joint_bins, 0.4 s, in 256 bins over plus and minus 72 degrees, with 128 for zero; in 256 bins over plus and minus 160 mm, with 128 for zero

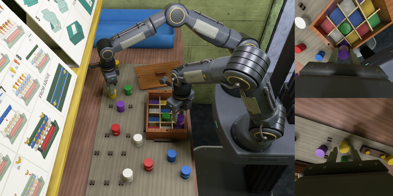R joints -6 65 8 49 -29 72 -3, 646 -119 81, 0 1 -100, 38 -92 -1, 41. L joints -14 28 17 121 -35 48 12, 347 75 123, 0 0 -100, -70 -71 0, 35. Torso joints 509. Base. Camera 453 840 1050, 2 -68 -73, -100 -2 0

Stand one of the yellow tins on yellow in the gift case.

128 129 128 129 128 126 128 95 128 129 127 128 127 127 129 2 128 128 128 128
